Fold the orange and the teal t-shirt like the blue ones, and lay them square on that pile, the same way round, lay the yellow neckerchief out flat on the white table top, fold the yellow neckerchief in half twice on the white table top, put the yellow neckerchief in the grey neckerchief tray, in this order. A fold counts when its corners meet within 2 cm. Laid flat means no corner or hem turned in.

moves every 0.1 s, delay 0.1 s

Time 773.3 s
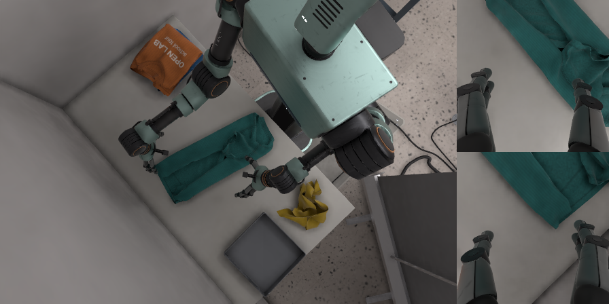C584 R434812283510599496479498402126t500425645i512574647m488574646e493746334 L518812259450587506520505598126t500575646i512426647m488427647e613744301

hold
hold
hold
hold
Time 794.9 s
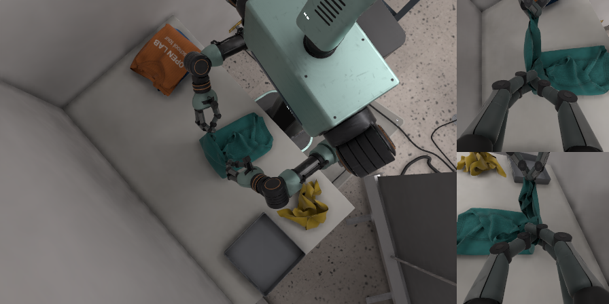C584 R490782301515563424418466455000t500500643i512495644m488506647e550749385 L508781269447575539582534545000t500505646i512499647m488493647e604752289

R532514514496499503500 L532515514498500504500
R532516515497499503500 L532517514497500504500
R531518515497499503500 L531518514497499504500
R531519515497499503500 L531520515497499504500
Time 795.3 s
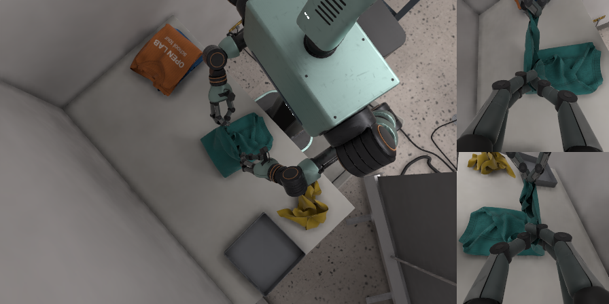C584 R502787308513560421420460456000t500500643i512495644m488506647e563739393 L520787276443574537580540544000t500505646i512499647m488493647e620742297

R529520514497500503500 L530521514497499503500
R529522513498500503500 L529522514497499502500
R528524513499500504500 L528524513497499502500
R526525512500501504500 L526526512496499502500
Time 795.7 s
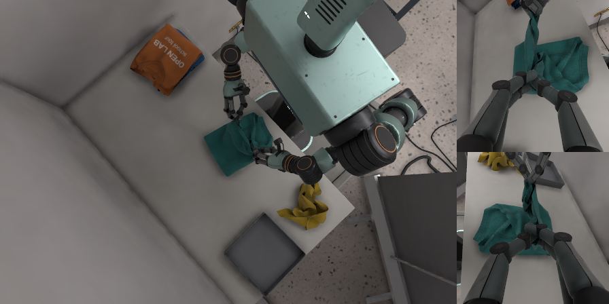C584 R513796314511558419422455457000t500500644i512495644m488506648e570730398 L531795282440573533578545543000t500505646i512499647m488493647e631730304

R524527511500501503500 L524528512496499501500
R522528510500501503500 L522529511497499501500
R521531510500500503500 L521531511497499501500
R519531509501500503500 L519531509497499501500
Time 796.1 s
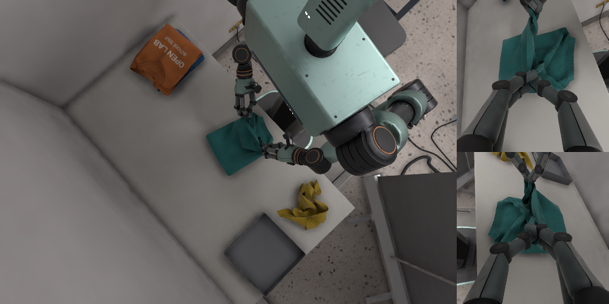C584 R522807319507558419423451458000t500500644i512495644m488506648e575725398 L540806287438573528577549542000t500505646i512499647m488493647e635723308

R515528507501501502500 L515528507498499500500
R511522505 L511522505498499500500
R507515503 L507515503
R504509501501500500500 L505510502
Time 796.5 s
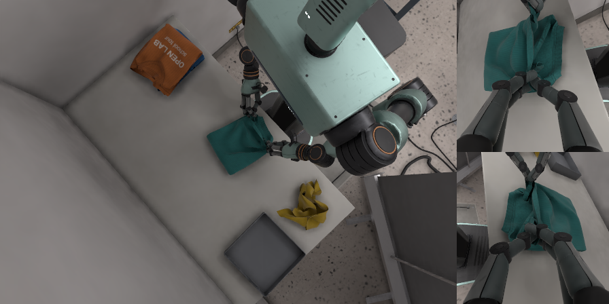C584 R527817322505558419424450459000t500500644i512495644m488506648e574726398 L546817290437574525576550542000t500505646i512499647m488493647e634722309

R503505500 L503505500
hold
hold
R502500500
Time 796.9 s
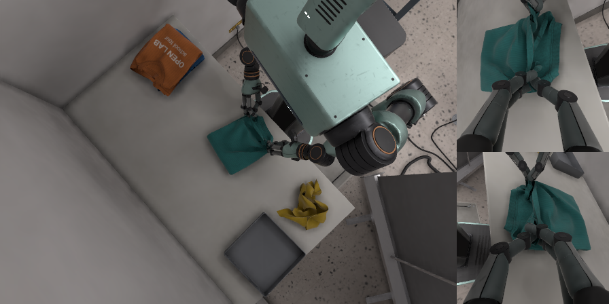C584 R528819322505559419424450458000t500500644i512495644m488506648e573727397 L546818290437574525576550542000t500505646i512499647m488493647e634723309

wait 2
L502502500
R501501499
L501502499
hold
